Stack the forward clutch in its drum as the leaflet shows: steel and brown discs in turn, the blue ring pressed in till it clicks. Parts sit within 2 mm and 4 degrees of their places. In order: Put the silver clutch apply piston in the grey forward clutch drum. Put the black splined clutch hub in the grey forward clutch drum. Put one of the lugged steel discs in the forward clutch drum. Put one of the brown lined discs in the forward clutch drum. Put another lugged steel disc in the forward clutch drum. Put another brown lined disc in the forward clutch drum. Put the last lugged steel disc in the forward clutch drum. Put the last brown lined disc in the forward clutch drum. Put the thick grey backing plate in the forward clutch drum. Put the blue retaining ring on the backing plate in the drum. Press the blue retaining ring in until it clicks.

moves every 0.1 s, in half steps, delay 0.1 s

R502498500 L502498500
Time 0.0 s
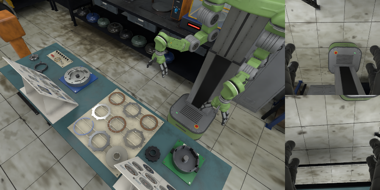C552 R541703470500600500574500433126t518426647i518574647m482574647r482426647e603668507 L620703376500600500426500567126t518574647i518426647m482426647r482574647e672664429

R502494500 L502494500
R501480502e498482500 L502480500e500482500
R501462502e500464500 L501462502e500466500
R501450502e498456500 L501450502e498454500
R503450503e498456500 L503450503e498452500
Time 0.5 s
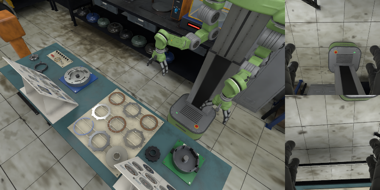C552 R541697470500600500575500433126t518426647i518574647m482574647r482426647e603664507 L620697376500600500426500567126t518574647i518426647m482426647r482574647e672660429

R502456500e498458500 L504456501e500456500
R502468500e498466500 L502468500e500466500
R502484500e500482500 Le498484500
hold
hold
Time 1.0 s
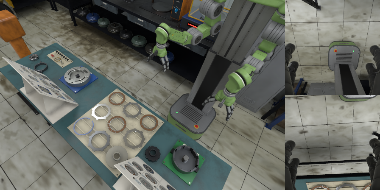C552 R541689470500600500574500433126t518426647i518574647m482574647r482426647e603654507 L621689377500600500426500567126t518574647i518426647m482426647r482574647e672650429

hold
hold
R482502520500508500500 L515502491500476500500t500494500i500506500m500506500r500494500
R458504543500518500500 L528506480500448500500t500489500i500511500m500511500r500489500
R435508568500528500500 L533510476500432502500t500489500i500512500m500512500r500488500
R417512590500534500500 L538510473500426502500t500491500i500511500m500511500r500489500
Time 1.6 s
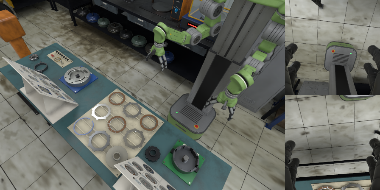C552 R537690474500600500570500429126t518426647i518574647m482574647r482426647e600654507 L623690374500600500414500552120t518568647i518432647m482432647r482568647e672652428

R412514608500536502500 L542512472500422500500t500493500i500511500m500511500r500489500
R418512619500538502500e448498526 L544512472500422498500t500495500i500511500m500511500r500489500e512510493
R428512628501538502500e455488532 L546512473500422498500t500495500i500511500m500511500r500489500e514504493
R439512633501538502500e461488538 L546512475500422500500t500494500i500511500m500511500r500489500e514504495
R460512640501538502500e471496542 L548512475498422500500t500492500i500511500m500511500r500489500e514508495
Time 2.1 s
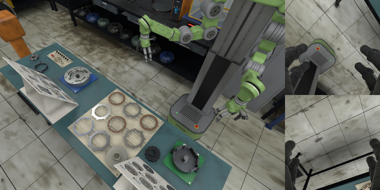C552 R515694503501600499542499409126t518426647i518574647m482574647r482426647e587654513 L634693366500600500402500482090t518556647i518449647m482449647r482551647e676656426

R479510645501538502500 L548510475498422500500t500491500i500512500m500512500r500488500e514504495
R502512645503538503500 L547512477500422500500t500491500i500512500m500512500r500488500e514500495
R520512646503538503500 L547512479500422500500t500491500i500511500m500511500r500489500e514500495
R535512643502536500500e508508525 L549512480500422500500t500492500i500505500m500505500r500495500e512508495
R545512638502534500500e508500525 L551512480500422500500t500490500i500504500m500504500r500496500e514510495
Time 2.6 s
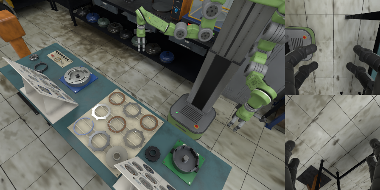C552 R510698542500600499508499400126t518426647i518574647m482574647r482426647e583655526 L646697360500600500440500420060t518543647i518466647m482466647r482534647e680657425

R551512631502536500500e511498521 L553512480500422500500t500499499e514508495
R552510619502536500500 L554514481500422500500t500490498i500517496m500517496r500483496
R544508592502528500500 L552514484500420498500t500497500i500501500m500501500r500499500e513512497
R530504559502516500500 L545512487500424498500t500496500e511508497
R517502529502508500500 L538510487500434500500t500498500
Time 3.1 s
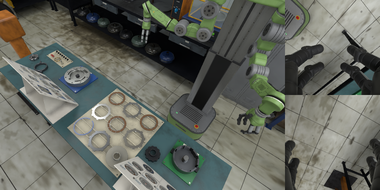C552 R523701574500600499477499403126t518426647i518574647m482574647r482426647e587655537 L660700354500600500510500400037t518531646i518478645m482478645r482522645e684660424

L532506490500448500500t500498500
L520502495500470500500i500499500m500499500r500501500
hold
hold
hold
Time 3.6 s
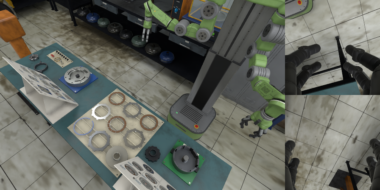C552 R524701578500600500474500404126t518426647i518574647m482574647r482426647e588656538 L666702352499600500547500412043t518530646i518471647m482471647r482529647e686662423

hold
L504500501
R504498501
L504500501
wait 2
B501499501
B505495503
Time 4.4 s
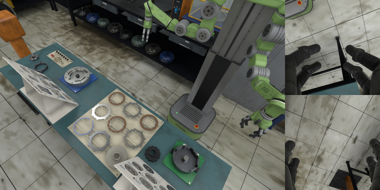C552 R525701578500600500474500403126t518426647i518574647m482574647r482426647e588656538 L666702352500600500547500412043t518530646i518471647m482471647r482529647e686662423

R502498500 B510490505
B516485508
B521480511
B526476513
B531471515
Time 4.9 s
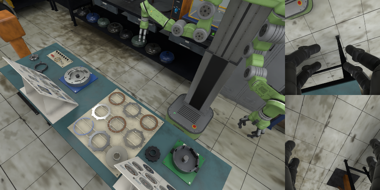C552 R515701574499600500476500403126t518426647i518574647m482574647r482426647e578656535 L662702352499600500549500413043t518530646i518471647m482471647r482529647e679662423

B536467518
B539464521
B542461522
L500500500 B546458523
B549455525
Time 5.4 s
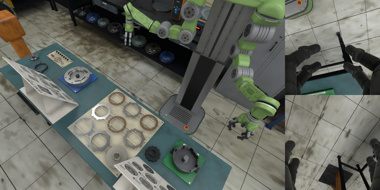C552 R483701560500600500483500401126t518426647i518574647m482574647r482426647e549656526 L645702349499600500555500417043t518530646i518471647m482471647r482529647e658662421

B551454526
B551453527
B552452527
B553451527
B553452527
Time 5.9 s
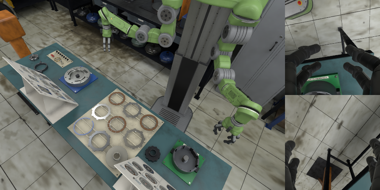C552 R440701536500600500493500400126t518426647i518574647m482574647r482426647e510656509 L622702342500600500563500422043t518530646i518471647m482471647r482529647e628662416

B552453526
B550454526
B548455525
B546458523
B542461521
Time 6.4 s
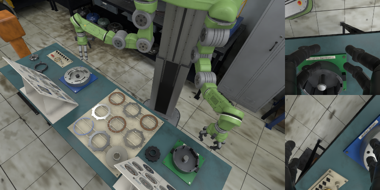C552 R400701508500600500503500400126t518426647i518574647m482574647r482426647e473656488 L601702333500600500570500429043t518530646i518471647m482471647r482529647e599662407

B539464520
B535468518
B530472516
B525476513
B521480511
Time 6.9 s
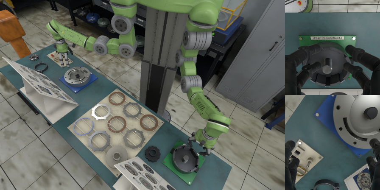C552 R373701486500600500510500400126t518426647i518574647m482574647r482426647e447656471 L585702326500600500575500434043t518530646i518471647m482471647r482529647e579662399

B515486508
B510491505
hold
hold
hold
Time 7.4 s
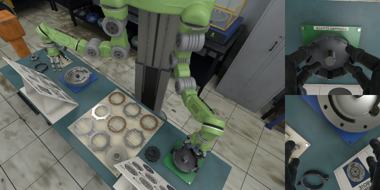C552 R363701477500600500513500401126t518426647i518574647m482574647r482426647e438656464 L580702322500600500577500436043t518530646i518471647m482471647r482529647e571662396

hold
hold
hold
L469504507e491498510
L438506517e480500520
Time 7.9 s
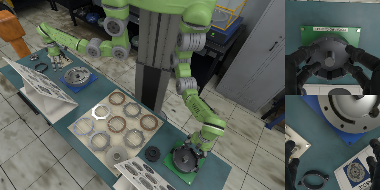C552 R364701477500600500513500401126t518426647i518574647m482574647r482426647e437656464 L580702323500600500577500436043t518530646i518471647m482471647r482529647e572662396

L407506526e473508524
L384504532500500500500e471510524
Re500502500 L372502533e469498523
L368502532
L368500532
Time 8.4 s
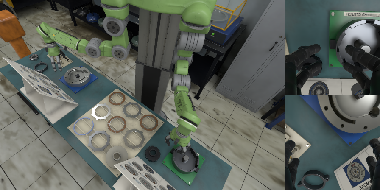C552 R364701477500600500512500401126t518426647i518574647m482574647r482426647e438656464 L554703329501600500577499436043t518530646i518471647m482471647r482529647e565663402

L368500532
L369500528
L368502522501502502500
L370504501
L372508477
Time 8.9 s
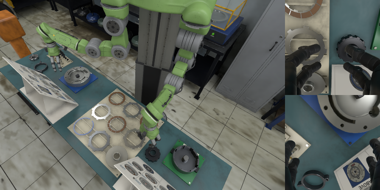C552 R363701477500600500513500401126t518426647i518574647m482574647r482426647e437656464 L518704337501600500577499436043t518530646i518471647m482471647r482529647e554664400

Re500502500 L378512454e426478435
L389514440e428468434
L415512447
L442506462
L472498480
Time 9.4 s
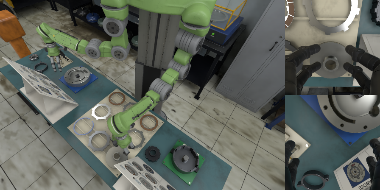C552 R363701477500600500513500401126t518426647i518574647m482574647r482426647e438657464 L486708326502600502576500435043t518530646i518471647m482471647r482529647e534659384

hold
L504498501
hold
L501502496
L494518484
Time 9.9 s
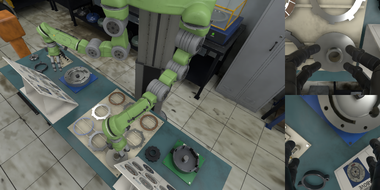C552 R364701477500600500512500401126t518426647i518574647m482574647r482426647e438657464 L483708324500600500576500435043t518530646i518471647m482471647r482529647e532658382

L488536474
L490542477498498501500
L494536484
L500532494
L502526499
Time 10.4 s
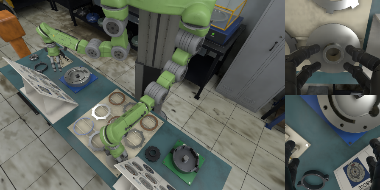C552 R363701477500600500513500401126t518426647i518574647m482574647r482426647e437657464 L480717319500600500577500436043t518530646i518471647m482471647r482529647e529658378

L503516503
hold
Lt500495500i500506500m500506500r500494500
Lt500490500i500511500m500511500r500488500
Lt500489500m500511500
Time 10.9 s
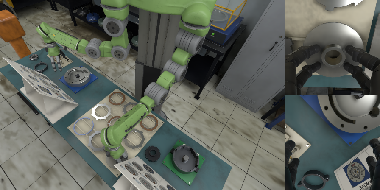C552 R364701477500600500513500401126t518426647i518574647m482574647r482426647e437657464 L479720319500600500577500436041t518529646i518472647m482472647r482529647e529660378

Lt500496499i500507498m500507498r500493498
Lt500490496i500515494m500514494r500486494
Lt500483492i500526488m500523488r500476488
Lt500482493i500526489
Lm500520491
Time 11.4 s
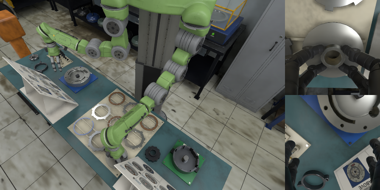C552 R363701477500600500513500401126t518426647i518574647m482574647r482426647e437657464 L480720319500600500577500436027t519522646i518479645m482483645r482518645e529660378

Li500524490r500480491
Lt499484494
Lm500518493
L505486505
L510460511
L528438528
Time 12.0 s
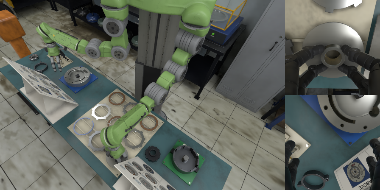C552 R363701477500600500513500401126t518426647i518574647m482574647r482426647e437657464 L480719319500600500577500436027t519522645i518479645m482484644r482518644e530660378

L555430560
L575438585
L583448596
L595466578
L611484541
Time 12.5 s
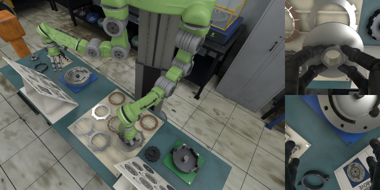C552 R364701477500600500512500401126t518426647i518574647m482574647r482426647e437657464 L497704338499600498577500436027t519522645i518479645m482484644r482518644e543663394

L621496502t499483493i500525489r500481492
L626498468
L626498452
L627496448e531484485
Re500500500 L627496448e529480483
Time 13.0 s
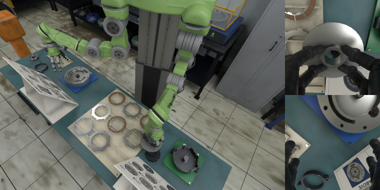C552 R363701477500600500513500401126t518426647i518574647m482574647r482426647e437657464 L529704334499600500577501436026t519522645i518479645m482484644r482518644e558664402

L629496449
L626496450
L625496448
L611496454
L588496465
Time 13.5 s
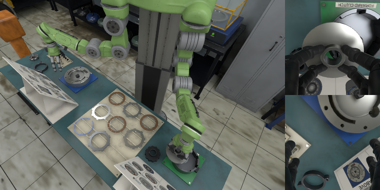C552 R364701477500600500513500401126t518426647i518574647m482574647r482426647e437657464 L562704320499600500577501436026t519522645i518479645m482484644r482518644e566660395

L555494479
L525494492
hold
hold
hold
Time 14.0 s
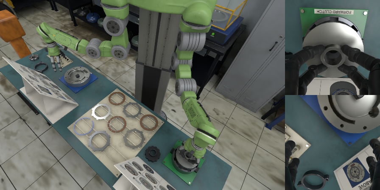C552 R364701477500600500513500401126t518426647i518574647m482574647r482426647e437657464 L572704315500600500577500436026t519522645i518479645m482484644r482518644e569659391

L502506500
L502516500
L501520502
L501520502
L501524502i501526489m501517493r501481493
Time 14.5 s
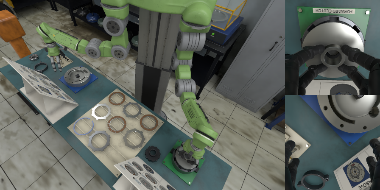C552 R364701477500600500513500401126t518426647i518574647m482574647r482426647e437657464 L572707315500600500577500436026t519522645i518479645m482484644r482518644e569661391

L501526502
L501532502500500500500
L500534502
L500532502
L500528502t499487495i501520492m501513495r501485494
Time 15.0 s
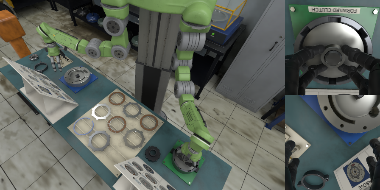C552 R364701477500600500513500401126t518426647i518574647m482574647r482426647e437657464 L572716315500600500577500436026t519522645i518479645m482484644r482518645e569665392

L501516502t500495499i500507498m500504499r500495499
Lt500501500i500499500m500499500r500501500
Lt500501500i500499500m500499500r500501500
Lt500501500i500498500m500498500r500501500
Lt500501500i500498500m500498500r500501500
Lt500503500i500496500m500496500r500503500
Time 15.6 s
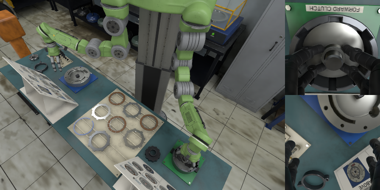C552 R364701477500600500513500401126t518426647i518574647m482574647r482426647e437657464 L572719315500600500577500436031t519525646i518477645m482482645r482520646e569667392

Lt500504500m500496500
Li500496500m500498499r500503499
Lm500499500
Lr500501500
hold
Lm500501500r500499500
Lt499501500r500499500
hold
L502496500i500500501
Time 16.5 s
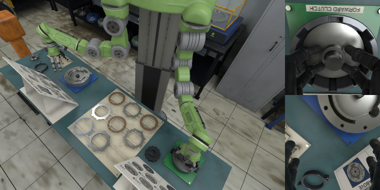C552 R364701477500600500513500401126t518426647i518574647m482574647r482426647e437657464 L572719316500600500577500436039t519528646i518473645m482478645r482523645e569667392

L500476502
L493454502t500499500m500497501r500503501
L468448512500502500500m500495501r500504501
L436456523502506500500t500500501i500499500m500494501r500504501
L408474530502508500500m500495501r500503501
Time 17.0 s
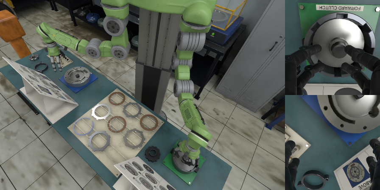C552 R364701477500600500513500401126t518426647i518574647m482574647r482426647e437657464 L566710317500600499576499435039t518528646i518473646m482476646r482526646e568664392

L392490534500508500500
L388496535500508500500r500502500
L394498535501508502500r500501500
L418498529501506502500m500499500
L446498519501504502500
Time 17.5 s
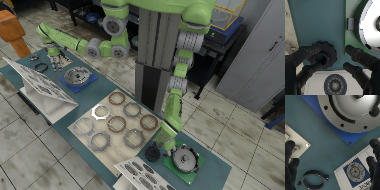C552 R363701477500600500513500401126t518426647i518574647m482574647r482426647e437657464 L538708326501600500571499430041t518529646i518472646m482472646r482529646e560664397

L475498510
L495500505
hold
hold
hold
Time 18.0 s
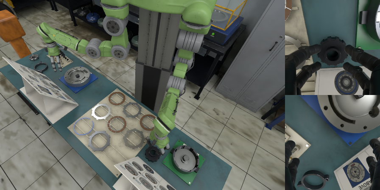C552 R364701477500600500513500401126t518426647i518574647m482574647r482426647e437657464 L533708328500600500570500429041t518529647i518472646m482471646r482529646e558664398

hold
L490520489e494502490
L481540479500502500500e490508483
Re500496500 L484544481
L491536487
L497532495
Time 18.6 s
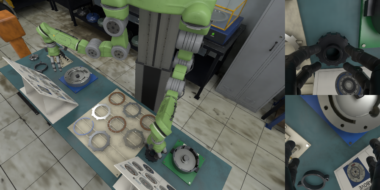C552 R363701477500600500512500401126t518426647i518574647m482574647r482426647e437657464 L530715325500600501570500428041t518529647i518472646m482471646r482529646e557666395

L500526500
L501514502
hold
hold
Lt500497500i500502500m500502500r500497500
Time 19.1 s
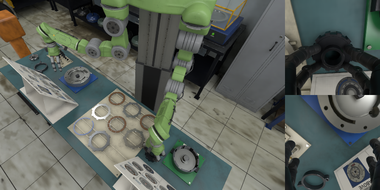C552 R364701477500600500512500401126t518426647i518574647m482574647r482426647e437656464 L529720324500600500570500428041t518529647i518472646m482471646r482529646e556668395

Lt500492500i500507500m500508500r500492500
Lt500488500i500511500m500512500r500488500
Lt500490500i500511500m500511500r500490500
Lt500496498i500505498m500505498r500495498
L501500502t500492496i500513495m500511495r500489495
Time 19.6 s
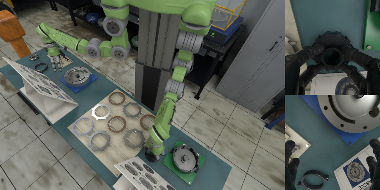C552 R364701477500600500513500401126t518426647i518574647m482574647r482426647e437656464 L529720324500600500570500428026t518521648i518479647m482481647r482519647e557668395

Lt500487494i500518492m500516492r500484492
Lm500514494
Lt500488495r500486494
Li500516494m500512496r500487495
hold
hold
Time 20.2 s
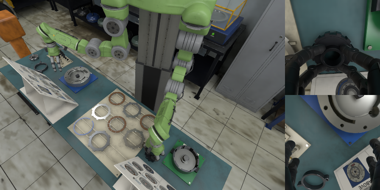C552 R363701477500600500513500401126t518426647i518574647m482574647r482426647e437656464 L529721324500600500570500428023t519520646i518480645m482483645r482517645e557668395

hold
L504496501
hold
hold
L502496500
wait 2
L506470501
L515444500
L545432493498504500500t499487495i501520492m501515494r501485494
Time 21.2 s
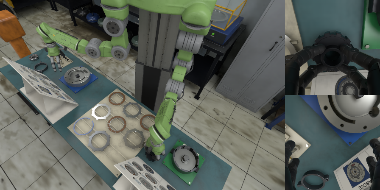C552 R363701477500600500513500401126t518426647i518574647m482574647r482426647e437656464 L530716324500600500570500428023t519520646i518480645m482483645r482517645e557668395

L580434487500508500500t499485494i501523491m501517493r501482493
L606444480500510500500t499483492i501525488m501520491r501479491
L621460478500512500500m501520491
L626476477500514498500
L621486478500514498500t499483493i501525489r501480492
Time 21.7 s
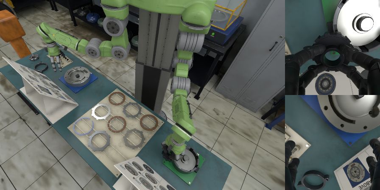C552 R364701477500600500513500401126t518426647i518574647m482574647r482426647e437656464 L554703319499600500563500423023t519519645i518480645m482483645r482516644e563660394

L597492484500510498500
L567494490499506498500
L534496496
hold
L502496500500500500500
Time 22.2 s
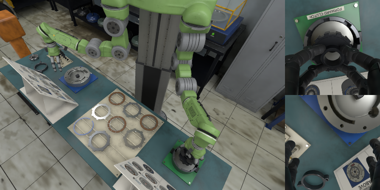C552 R364701477500600500513500401126t518426647i518574647m482574647r482426647e437656464 L572703315500600500558500418023t519519645i518480645m482484645r482516645e569657391

L501496502
hold
L501498502i501525488m501519492r501480491
L502506500500502500500
L501518502500504500500
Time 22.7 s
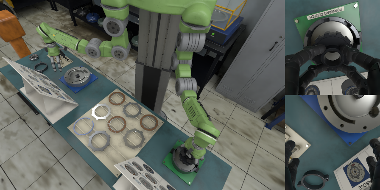C552 R364701477500600500513500401126t518426647i518574647m482574647r482426647e437656464 L572703315500600500558500418023t519519645i518480645m482484645r482516645e569657391

L501526502
L501532502
L502532500
L501532502t499487495i501520492m501514494r501485494
L501520502t500496499i500507498m500505499r500495499
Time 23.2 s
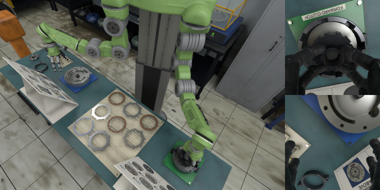C552 R364701477500600500513500401126t518426647i518574647m482574647r482426647e437656464 L572711315500600500557500418023t519519645i518480645m482484645r482516645e569661391

Lt500501500i500500501m500499500r500501500
Lt500501500i500499500m500499500r500501500
Lt500501499i500499499m500499499r500501499
Lt500502499i500499499m500498499r500502499
Lt500502500i500499500
Li500499500r500502500
Lm500499500
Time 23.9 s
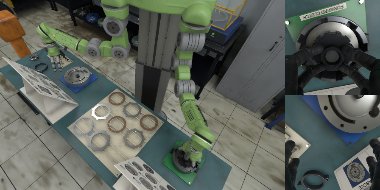C552 R364701477500600500513500401126t518426647i518574647m482574647r482426647e437656464 L572713315500600500556500417031t519524646i518476645m482479644r482520645e569663391

Lt500499500
Lt499500500m500498501r500502501
Lt499501500m500496501r500504501
Lt500502501i500499501m500496502r500504501
Lt500502501i500498501
Lm500498501r500502501
L501500502
L501502502
Lr500501500
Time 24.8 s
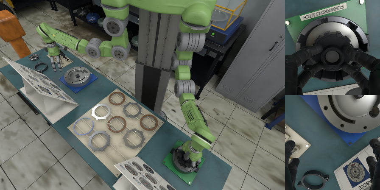C552 R364701477500600500513500401126t518426647i518574647m482574647r482426647e437656464 L572713315500600500557500417035t519526647i518475646m482475646r482525646e569663391

hold
hold
L494480509500504500500t500506500i500494500m500493500r500506500
L478464523500510500500t500511500i500489500m500486500r500511500
Re500502500 L448472549500522500500t500516500i500484500m500483500r500515500e485486544
L419490572500532500500t500518500i500482500m500483500r500518500
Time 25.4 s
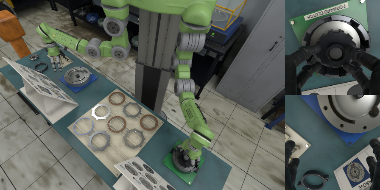C552 R364701477500600500513500401126t518426647i518574647m482574647r482426647e437656464 L570710317500600500554500416045t519531647i518470646m482469647r482531647e568662393

L408496584500538500500t500518500i500481500m500483500r500518500
L408500586502538500500t500517500i500481500m500482500r500519500e487514567
L409500588502538500500t500517500i500481500m500482500r500518500
L412500591502538500500t500516500i500483500m500483500r500517500e499512560
Re502492500 L418500594501540502500e506512555
